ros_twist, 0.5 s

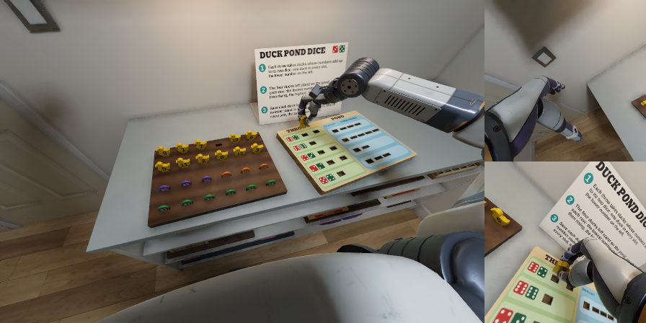R 558 -380 905, 0 0 -100, 99 10 0, 8, tips 16 34 125, 24 58 125, 7 56 126, -10 43 56, -22 42 51. L 607 380 1218, 0 0 -100, -100 0 0, 96, tips 15 12 123, 21 -106 124, 4 -106 125, -13 -107 122, -28 -104 102. Base. Head -15 51. Camera 123 -19 1286, 61 -16 -78, -25 -97 0

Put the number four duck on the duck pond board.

right_twist: {linear: {x: -0.004, y: -0.034, z: -0.062}, angular: {x: 0.00, y: 0.00, z: 0.01}}
right_gripper: {position: 0.000}
right_thumb: {thumb_x: 0.000, thumb_y: 0.000, thumb_z: 0.000}
right_index: {index_x: 0.000, index_y: 0.000, index_z: 0.000}
right_middle: {middle_x: 0.000, middle_y: 0.000, middle_z: 0.000}
right_ring: {ring_x: 0.000, ring_y: 0.000, ring_z: 0.000}
right_little: {little_x: 0.000, little_y: 0.000, little_z: 0.000}
left_twist: {linear: {x: 0.000, y: 0.000, z: 0.000}, angular: {x: 0.00, y: 0.00, z: 0.00}}
left_gripper: {position: 0.096}
left_thumb: {thumb_x: 0.000, thumb_y: 0.000, thumb_z: 0.000}
left_index: {index_x: 0.000, index_y: 0.000, index_z: 0.000}
left_middle: {middle_x: 0.000, middle_y: 0.000, middle_z: 0.000}
left_ring: {ring_x: 0.000, ring_y: 0.000, ring_z: 0.000}
left_little: {little_x: 0.000, little_y: 0.000, little_z: 0.000}
cmd_vel: {linear: {x: 0.000, y: 0.000}, angular: {z: 0.000}}
head: {pan: 0.00, tilt: 0.00}
